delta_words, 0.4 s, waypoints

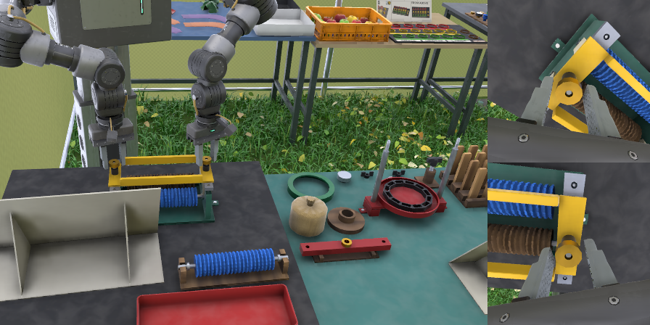R -308 791 1194, 1 100 0, -88 1 -48, 38. L -52 792 1240, 0 100 0, -79 0 -61, 38. Base. Camera 957, 4 54 84, 100 -7 0

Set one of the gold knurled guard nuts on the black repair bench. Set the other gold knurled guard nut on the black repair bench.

R down 1 cw 50 tipleft 1 L left 1 cw 50 B500500500
